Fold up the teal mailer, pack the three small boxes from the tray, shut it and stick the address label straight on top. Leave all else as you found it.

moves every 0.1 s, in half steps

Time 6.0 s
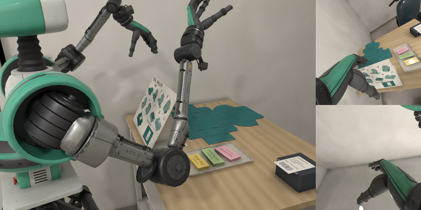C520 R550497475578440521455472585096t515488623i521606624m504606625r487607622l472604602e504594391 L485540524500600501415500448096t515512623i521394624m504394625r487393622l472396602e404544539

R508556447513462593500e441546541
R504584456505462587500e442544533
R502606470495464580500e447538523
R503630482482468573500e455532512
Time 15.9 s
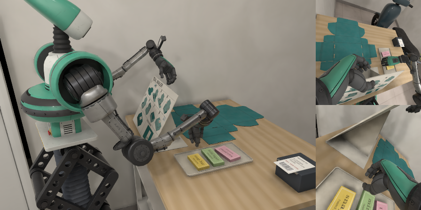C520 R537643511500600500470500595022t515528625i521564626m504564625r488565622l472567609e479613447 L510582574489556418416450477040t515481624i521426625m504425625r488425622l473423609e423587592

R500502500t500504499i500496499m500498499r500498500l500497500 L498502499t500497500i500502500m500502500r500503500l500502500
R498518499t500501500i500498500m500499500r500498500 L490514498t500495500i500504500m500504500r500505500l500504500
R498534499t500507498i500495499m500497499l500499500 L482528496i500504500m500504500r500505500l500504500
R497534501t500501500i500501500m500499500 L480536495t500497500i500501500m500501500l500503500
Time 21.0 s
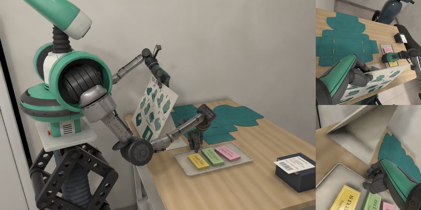C520 R537651511503600491471509595017t515530625i521562625m504563625r488563621l473565609e478614448 L503593573489557418416451478000t515462624i517450625m504449624r487450622l473450610e415595592

Rt499503499 Lt503471486i502516492
R499506502t500508499i500497500m500495500r500496500l500495500
R499504502t500507499
R499502502i500496500m500495500r500496500l500495500 Lt502471486i498513494
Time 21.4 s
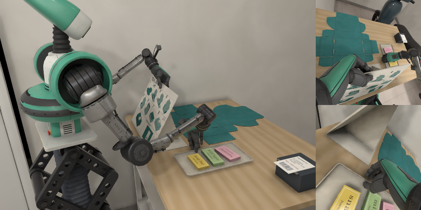C520 R537651511503600491471509595014t515532625i521561625m504560625r488561621l473562609e478614448 L503593573489557418416451478000t515462624i522450625m504449623r487450622l473450610e415595592

Rt500504500i500496501r500497500 Li498512495m501504498
Rt500502499i500501500m499500500
R500502500t501510497i500496498m500497499 Li500515493
Rt500502500i500498500m500499500 Li498513494
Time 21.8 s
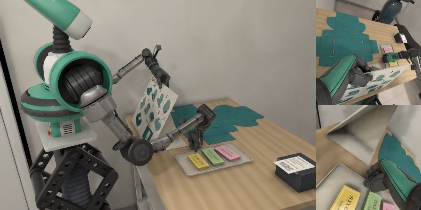C520 R536651511503600491470509595006t515537624i521558625m504557625r488557621l473559609e478614448 L503593573489557418416451478000t515462624i524450625m505449624r487450622l473450610e415595592

Li496511495
Ri500502500r500498500l500498500
Rt501504498i500500498m500499499r500496500l500496500
Rt501508497i500498498m500498499 Li497513494
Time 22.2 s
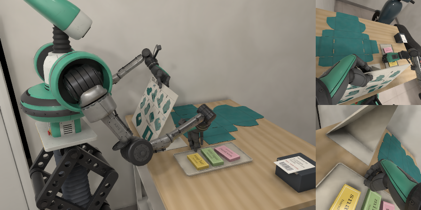C520 R536651511503600492470509595003t515539624i521557624m504556625r488555621l472557609e478614448 L503593573489557418416451478000t515462624i523450625m505449624r487450622l473450610e415595592

R501502494t501504498i500499500
R501502485t501507498i500498500m500498499
R503500470t501509497i500496499m500497499r500497499
R505500461
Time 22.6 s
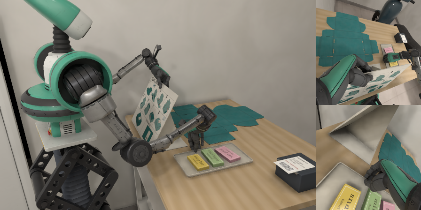C520 R537651508503600492470509595000t515541623i521556624m504556625r487554622l472555609e478614446 L503593573489557418416451478000t515462624i525450625m505449623r487450622l473450610e415595592

R505500452m500496499l500499500
R505500447t501507498m500497499e490504473
R506500441t501506498i499497499e491504472 Lt504471486r502508496
R506500436t500505498i499498499e491502467
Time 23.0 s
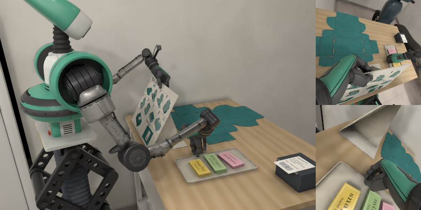C520 R538651498503600492470508595000t515541623i521555624m504555625r487553622l472554609e476615440 L503593573489557418416451477000t515462624i525450625m505449623r487450622l473450610e415595592

R508500431t500504499i500498500m500498499e493498463
R507500428t500503499i500499500
R508500426
R507500428r500499500l500499500
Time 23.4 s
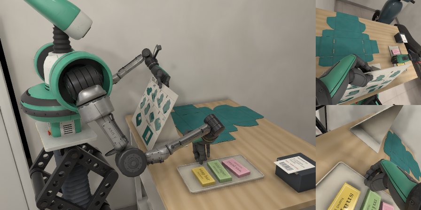C520 R539651485503600492470508595000t515540624i521556625m504555625r487553622l472554609e474614432 L503593573488557419416451477000t516462624i525450625m505449623r488450622l473450610e415595592

R507500428t500502500m500499500
R508500431 Li495514493m500505497
R506500435
R507500437t500501499i501500500
